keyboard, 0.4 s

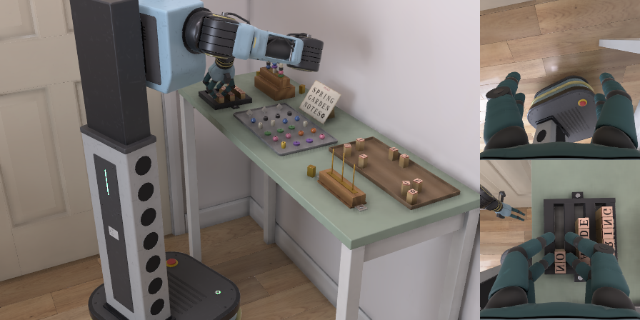R -88 756 1928, -21 87 44, 90 0 43, 14, tips 19 -15 131, 19 15 131, -19 15 131, -19 -15 131. L -452 1162 1970, 0 100 0, 96 0 30, 112, tips 19 66 131, 19 -66 131, -19 -66 131, -19 66 131. Base. Camera 1626, -1 47 88, 100 1 0

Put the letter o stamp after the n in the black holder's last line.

R> z4 thumb 0 -1 0 index 0 1 0 middle 0 2 -1 ring 0 -2 0
